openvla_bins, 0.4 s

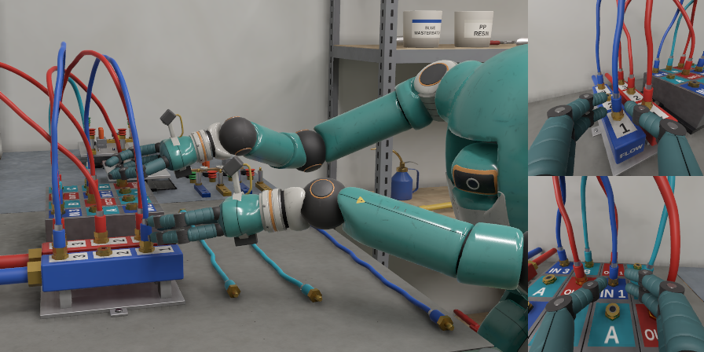R -270 -10 1340, -94 28 -19, -28 -30 91, 23, tips 0 -20 146, 12 19 147, -12 20 147. L -145 72 1043, -98 14 12, 11 -10 99, 23, tips 0 20 146, 12 -20 147, -12 -20 147. Base. Camera 395, 0 -98 -20

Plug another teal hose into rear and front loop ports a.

189 117 146 143 132 97 46 128 128 128 128 128 128 128 127 128 169 121 124 116 136 89 47 128 128 128 128 128 128 128 128 128 128 128 128
